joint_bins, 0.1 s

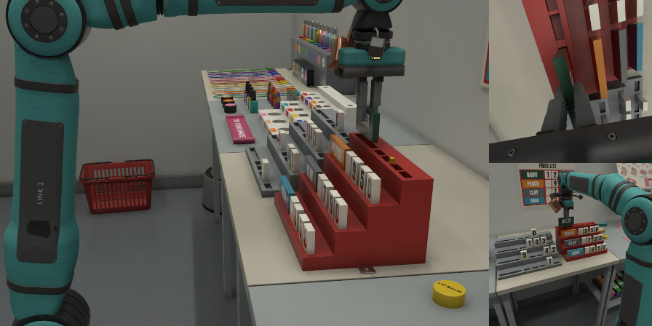R joints -19 2 88 0 89 -88, 646 206 195, 0 0 -100, -95 -30 0, 11. Camera 624 -823 432, -19 93 -31, 98 20 -1

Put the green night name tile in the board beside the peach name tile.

128 128 130 128 126 128 0
